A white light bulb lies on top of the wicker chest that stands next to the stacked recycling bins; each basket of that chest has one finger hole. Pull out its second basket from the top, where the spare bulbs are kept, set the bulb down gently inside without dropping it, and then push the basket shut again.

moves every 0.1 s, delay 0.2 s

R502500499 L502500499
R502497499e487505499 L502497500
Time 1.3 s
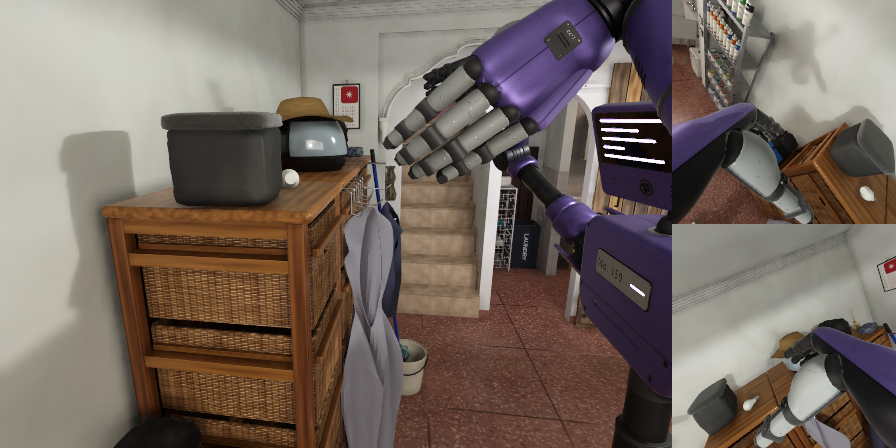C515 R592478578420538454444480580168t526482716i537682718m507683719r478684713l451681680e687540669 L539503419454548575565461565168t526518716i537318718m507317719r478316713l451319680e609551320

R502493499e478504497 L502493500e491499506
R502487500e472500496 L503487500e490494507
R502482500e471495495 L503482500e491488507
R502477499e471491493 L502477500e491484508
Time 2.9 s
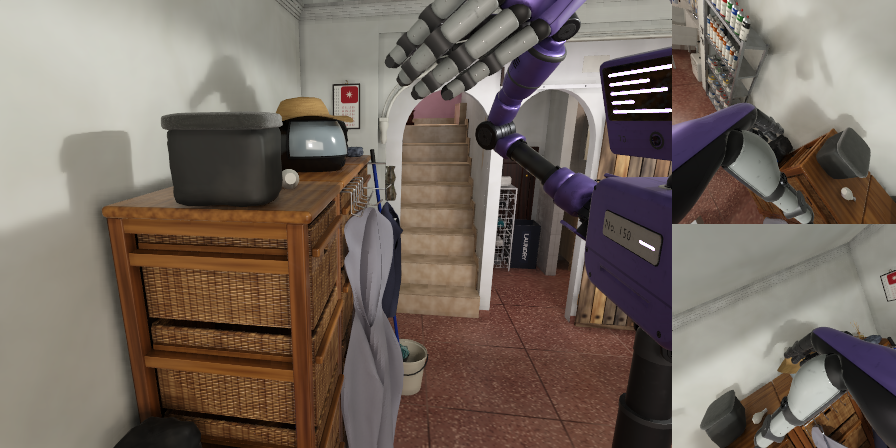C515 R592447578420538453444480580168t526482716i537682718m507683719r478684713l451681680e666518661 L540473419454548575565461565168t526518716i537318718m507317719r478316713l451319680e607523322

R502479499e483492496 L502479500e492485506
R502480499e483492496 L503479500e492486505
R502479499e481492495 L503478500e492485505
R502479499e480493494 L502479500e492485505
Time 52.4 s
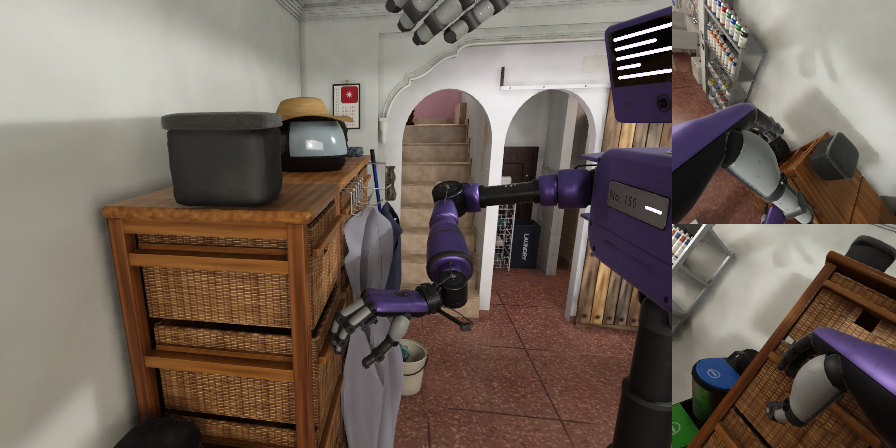C515 R510659495440579487423438483076t526531718i542633720m511633719r483571616l463569604e612577621 L540455418454548575565461565168t526519716i537318718m507317719r478316713l451319680e606505322

R498499500
R498499500
R498499501
R498499501
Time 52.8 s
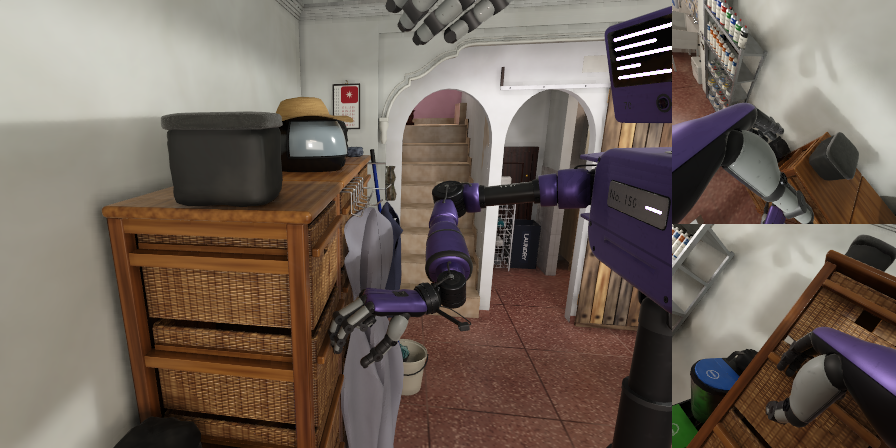C515 R509659495439578486424438483076t526531718i542633720m511633719r483571616l463569604e612577621 L540455418454548575565461565168t526519716i537318718m507317719r478316713l451319680e606505322

R498499501m499505500e497501493
R498499500
R498499500
R497499501
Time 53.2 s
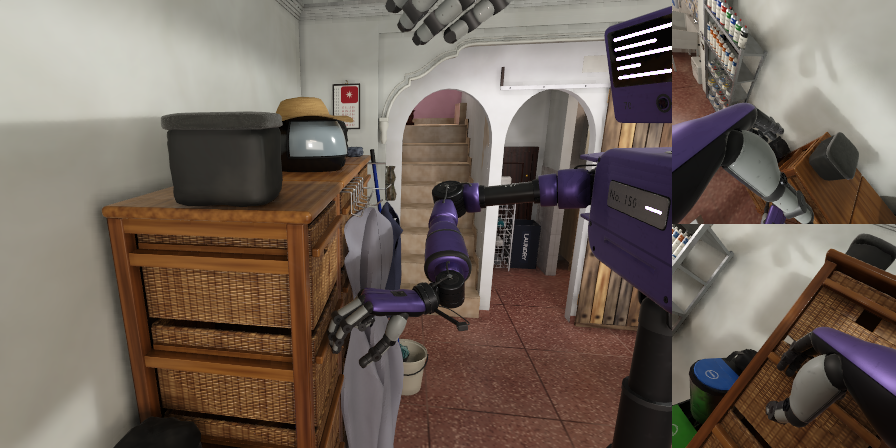C515 R508659496439578486424438483076t526531718i542633720m511633719r483571616l463569604e612577621 L540455418454548575565461565168t526519716i537318718m507317719r478316713l451319680e606505322

R497499501
hold
Rm500507502
Rm500508503
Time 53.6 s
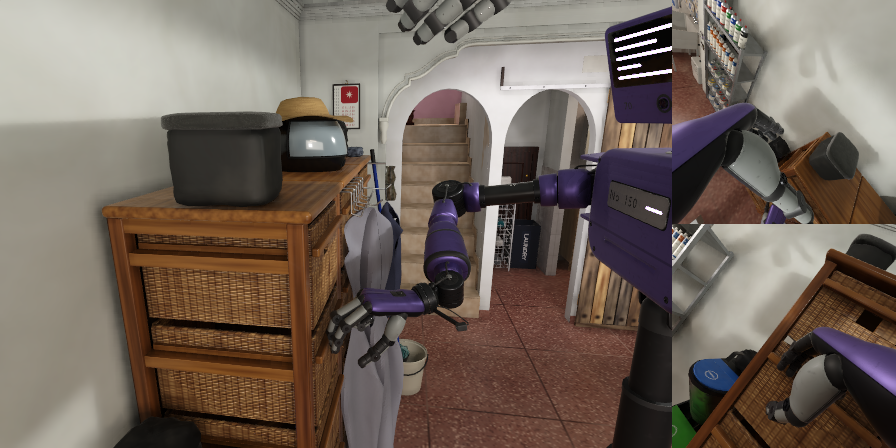C515 R507659495439578486424438483075t526531718i542633720m511631718r483571616l463569604e611577621 L540455418454548575565461565168t526519716i537318718m507317719r478316713l451319680e606505322

Rm500509503
R500499501t500497500i500504500m499513503
R509497499t500488500i500512500m499524502
R521494497t500484500i500516500m499529501e499498498
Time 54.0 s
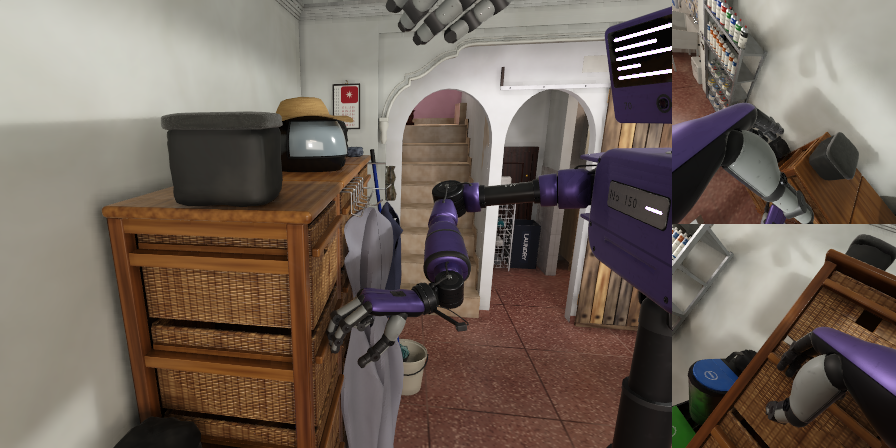C515 R507658496439578486424437483075t526531718i542633720m511630719r483571616l463569604e611577621 L540455418454548575565461565168t526519716i537318718m507317719r478316713l451319680e606505322

R536490494t500487500m499528499e500499500
R547489491m500507499e500500500
R551489490m501493500e499501497
R547490490m501488500e499501498
